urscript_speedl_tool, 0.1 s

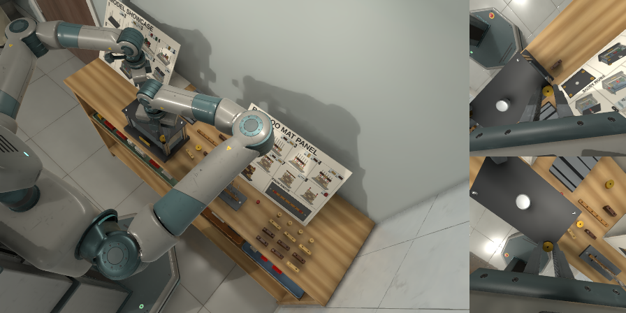R -182 992 559, 0 100 0, 99 0 -17, 24. L -276 993 763, -1 100 0, -29 0 96, 28. Base. Camera 1141, 8 89 44, 100 -9 0

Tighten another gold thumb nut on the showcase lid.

speedl(in_tool([0.002, 0.009, 0.000, 0.01, 0.00, 2.15]), a=5) # right
rq_move(219) # right
speedl(in_tool([0.000, 0.000, 0.000, 0.01, -0.02, -2.16]), a=5) # left
rq_move(174) # left
set_base([0.000, 0.000, 0.00])
